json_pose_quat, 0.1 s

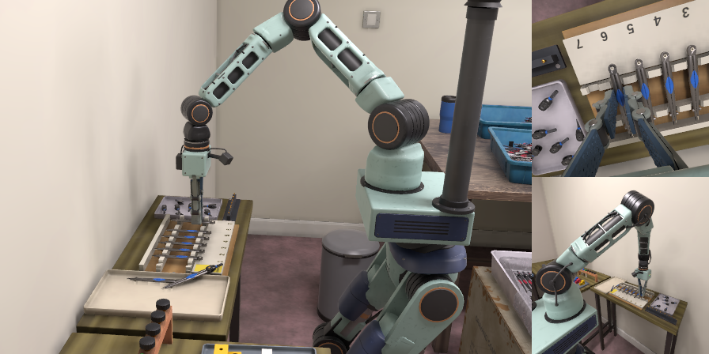R 509 -88 854, 0 0 -100, 2 100 0, 13. Base. Camera 300 1355 1471, 2 -94 -33, -100 -3 4
{"arm": {"position": [0.509, -0.088, 0.854], "rotation": [0.001, -0.008, -1.000, -0.002], "gripper": 0.013}, "base": [0.000, 0.000, 0.000]}

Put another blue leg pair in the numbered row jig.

{"arm": {"position": [0.514, -0.087, 0.842], "rotation": [0.000, -0.003, -1.000, -0.001], "gripper": 0.008}}
